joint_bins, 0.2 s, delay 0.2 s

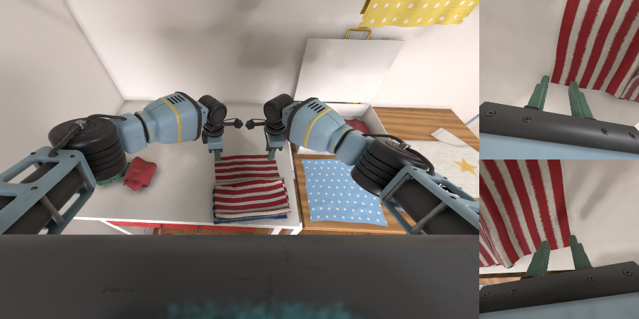R joints 82 12 -75 53 65 -84 -55, 581 -117 161, -5 1 -100, 100 8 -5, 34. L joints 91 9 -96 53 83 -74 -40, 575 84 161, -3 0 -100, -100 -8 3, 34. Torso joints 469. Base. Head 0 55. Camera 145 0 736, 57 0 -82, 0 -100 0

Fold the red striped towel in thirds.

128 127 128 125 128 129 127 79 127 127 128 127 128 128 127 79 128 128 128 128 128 128
